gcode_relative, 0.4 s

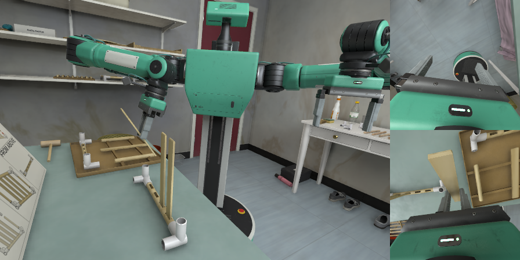R 514 -202 141, 17 -24 -96, -76 -65 2, 23. L 523 355 236, 0 0 -100, 0 -100 0, 110. Base. Camera 1106 67 327, -96 -16 -25, -18 98 7

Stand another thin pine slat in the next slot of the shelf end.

T1 G91 G1 X57.9 Y57.0 Z2.4 A-12.2 B-10.7 C0.6 S12.1
T2 G91 G1 X-0.1 Y0.5 Z-0.1
